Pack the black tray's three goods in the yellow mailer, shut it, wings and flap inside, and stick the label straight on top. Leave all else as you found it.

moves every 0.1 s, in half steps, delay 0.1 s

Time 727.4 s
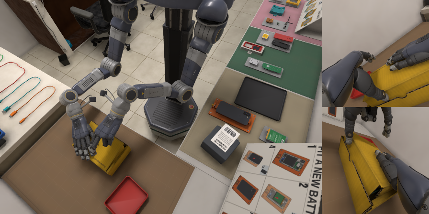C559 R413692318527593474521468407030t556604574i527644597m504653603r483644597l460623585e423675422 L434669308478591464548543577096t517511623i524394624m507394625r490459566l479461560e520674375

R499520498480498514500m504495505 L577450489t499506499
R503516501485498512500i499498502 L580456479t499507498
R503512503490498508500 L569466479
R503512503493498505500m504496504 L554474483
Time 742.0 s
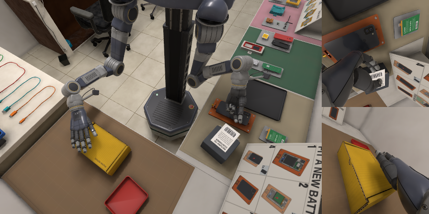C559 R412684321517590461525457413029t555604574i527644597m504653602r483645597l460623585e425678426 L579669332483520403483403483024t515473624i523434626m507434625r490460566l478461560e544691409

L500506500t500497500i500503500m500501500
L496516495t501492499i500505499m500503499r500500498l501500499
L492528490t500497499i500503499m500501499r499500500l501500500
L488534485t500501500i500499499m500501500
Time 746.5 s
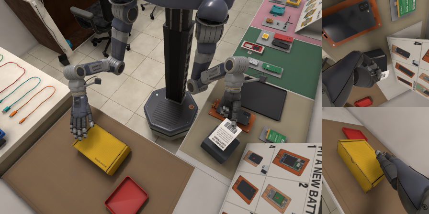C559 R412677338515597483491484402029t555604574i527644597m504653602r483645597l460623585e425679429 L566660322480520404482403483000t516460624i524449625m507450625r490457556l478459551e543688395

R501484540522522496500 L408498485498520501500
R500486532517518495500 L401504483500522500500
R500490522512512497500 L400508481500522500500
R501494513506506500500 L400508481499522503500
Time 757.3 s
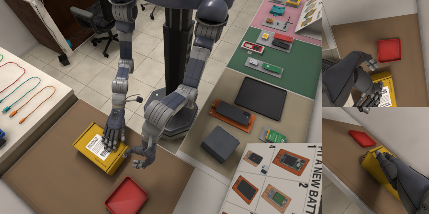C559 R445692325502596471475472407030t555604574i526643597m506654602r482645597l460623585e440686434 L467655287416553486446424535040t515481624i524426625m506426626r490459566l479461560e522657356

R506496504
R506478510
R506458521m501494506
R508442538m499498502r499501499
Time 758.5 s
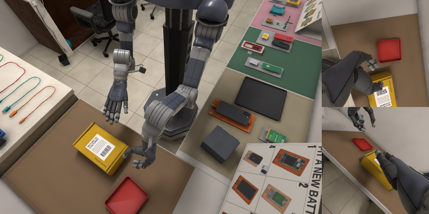C559 R451670349502596473476474407029t555604574i526643597m505653602r482644597l460623585e441687437 L467655287416553486446424535040t515481624i524426625m506426626r490459566l479461560e522657356

L501498502
hold
hold
hold
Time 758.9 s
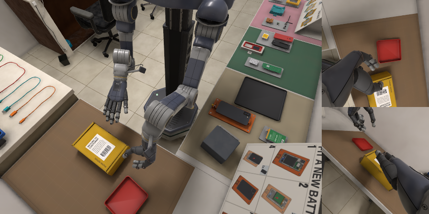C559 R451670349503596473476474407029t555604574i526643597m505653602r482644597l460623585e441687437 L467655286416553486446424535040t515481624i524426625m506426626r490459566l479461560e522657356

hold
hold
hold
hold
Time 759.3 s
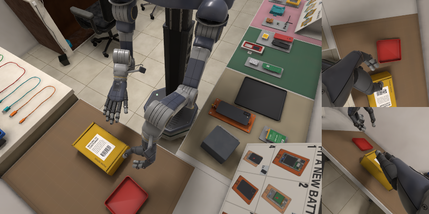C559 R451670349503596473476474406029t555604574i526643597m505653602r482644597l460623585e441687437 L467655286416553486446424535040t515481624i524426625m506426626r490459566l479461560e522657356

done
